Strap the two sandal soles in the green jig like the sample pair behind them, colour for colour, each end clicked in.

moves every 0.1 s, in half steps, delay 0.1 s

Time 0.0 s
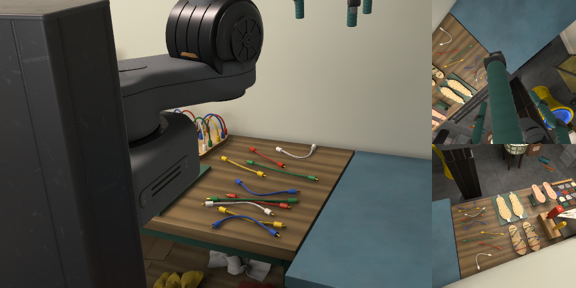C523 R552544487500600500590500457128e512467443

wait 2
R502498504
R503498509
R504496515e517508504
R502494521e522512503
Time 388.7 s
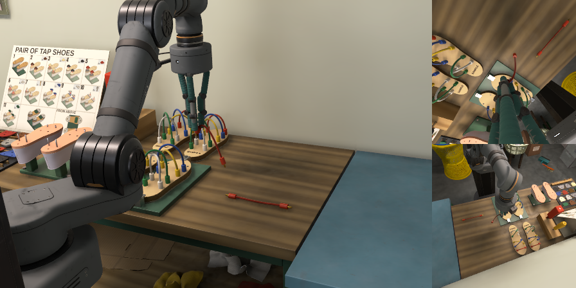C523 R480617559499600497580499440014e462543506

hold
hold
hold
hold
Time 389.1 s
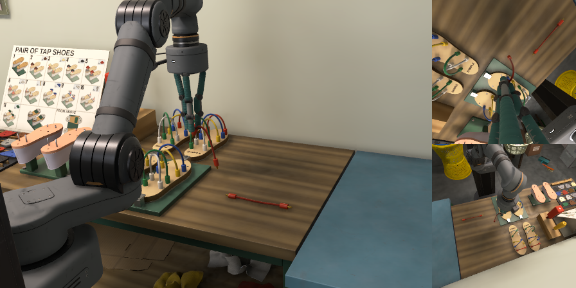C523 R478617558500600491581494442014e461544507

hold
hold
hold
hold
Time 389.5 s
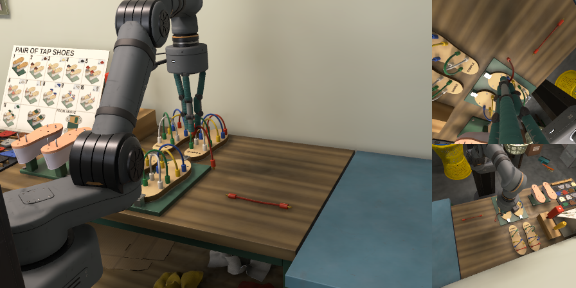C523 R478617558500600491581495442014e461544507

hold
hold
hold
hold
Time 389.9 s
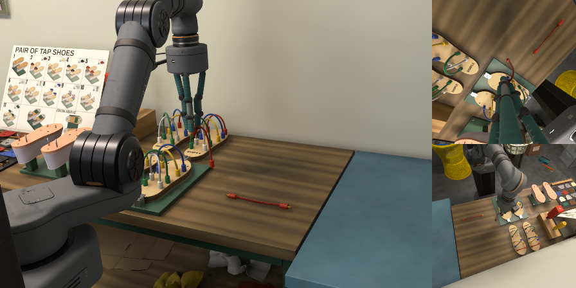C523 R478617558500600491581495442014e461544507

hold
hold
hold
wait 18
R497520500500498497500
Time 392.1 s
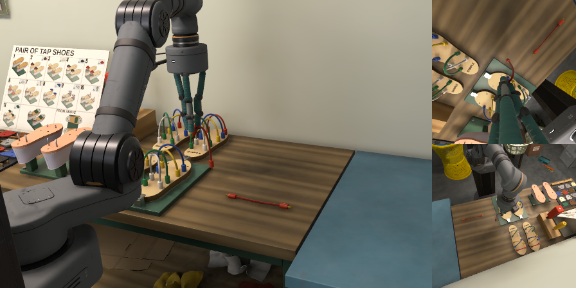C523 R478617558500600491581495442014e461544507

R492540501499498494500
R473542508496500485500
R454534514492500473500
R444528517491500464500
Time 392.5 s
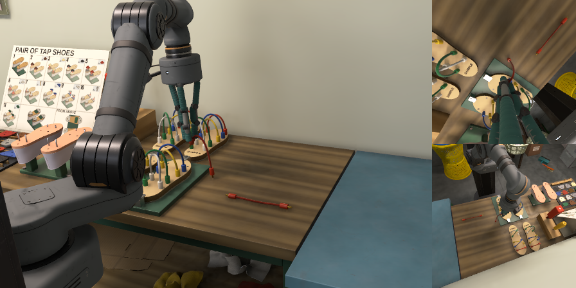C523 R474625558508599488581487442014e459545508

R441528518490500462500
R445528516489500463500e421532547
R448528515490500466500e425538545
R459528513492500473500
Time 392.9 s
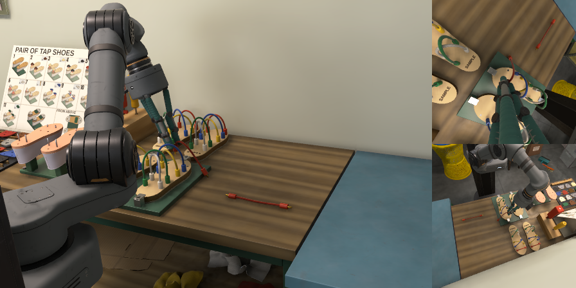C523 R462631562534592481573461445014e442549517

R473526508495500479500
R489516502498500489500
hold
hold
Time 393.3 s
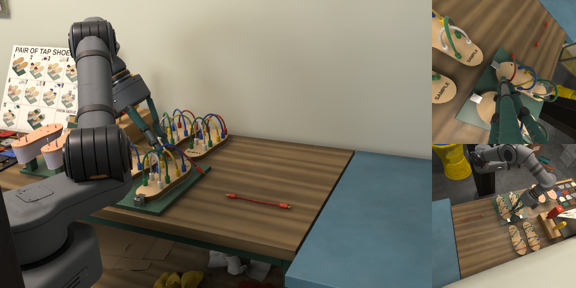C523 R457635563546586478568450446014e432555523

hold
hold
hold
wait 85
R500506500496500499500
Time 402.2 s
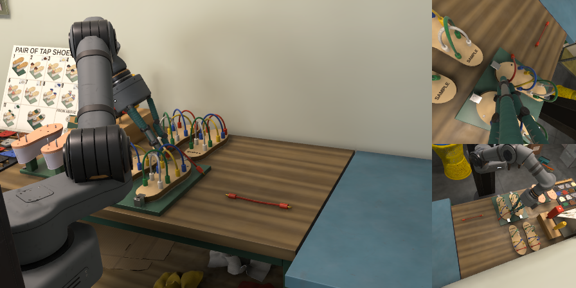C523 R457635563546586478568450446014e432555523

R500512500493500500500
R499514502496500499500
R500510500
R501512498
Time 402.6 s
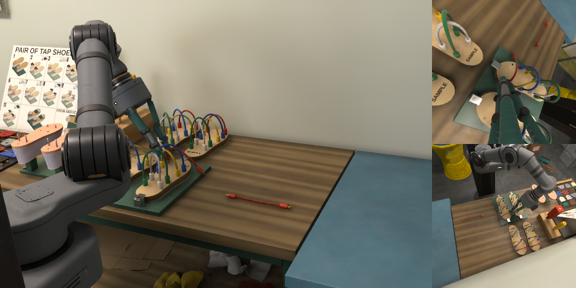C523 R457637563546585475568448448014e432557525

R501516498
R501522498
R504528498
R504530498
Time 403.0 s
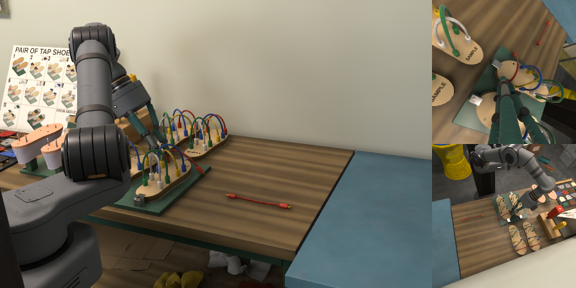C523 R457639563547585476567448448014e431558526

R507534497
hold
hold
hold
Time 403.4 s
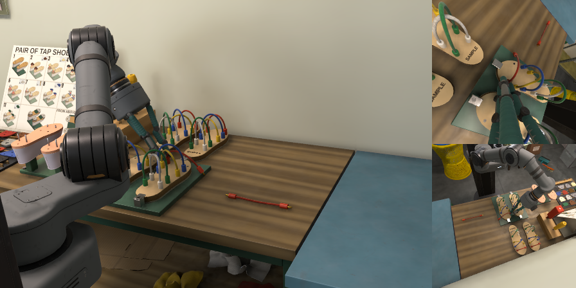C523 R457640563548584476567447448014e431559526

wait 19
R504520498
R503508500
R503502500
R503498499
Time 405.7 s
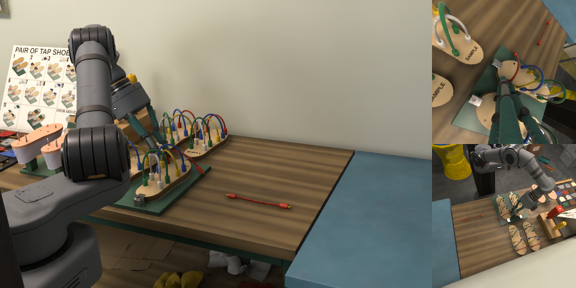C523 R457640563547585475567447448014e431558526

hold
hold
hold
hold
hold
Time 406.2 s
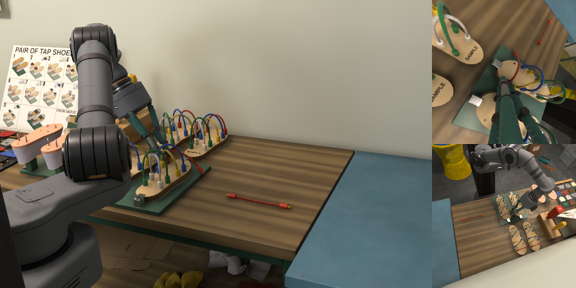C523 R457640563546585476568449448014e432558526

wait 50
R502498501500500500510
R502498501500500500506
hold
hold
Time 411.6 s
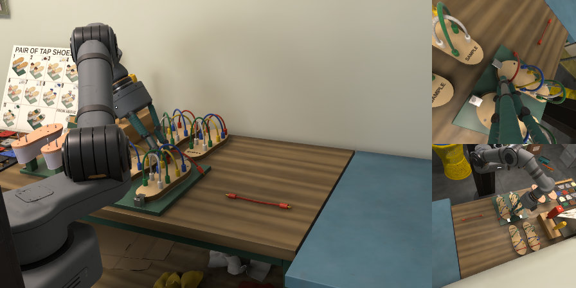C523 R457640563546586476568449447019e432558526

R498492499498496499500
R501476498497492501500
R505462496491480506508
R512454494485460511500
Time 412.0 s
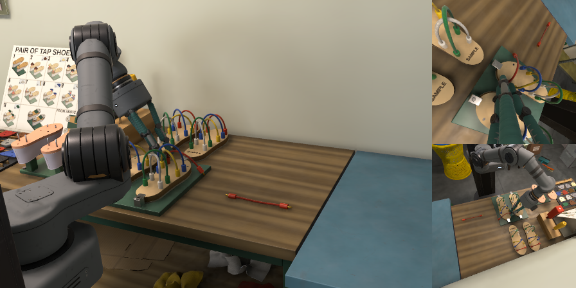C523 R457637563546585476569448450020e432556525

R517454493480444515514
R521456490477438516500
R527466489475438514516
R534480487476438513500
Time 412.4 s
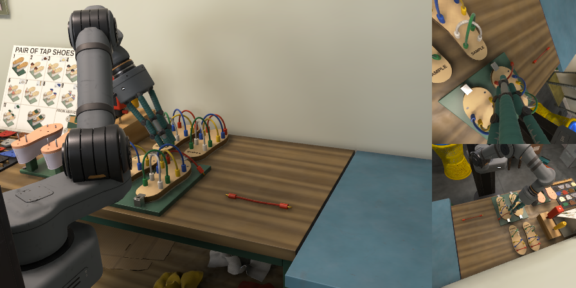C523 R460628562546587482587452486020e434548519

R539492486476438513500
R544502482476436510500
R546514483477436508500e533490467
R542530485479438510500e533498470
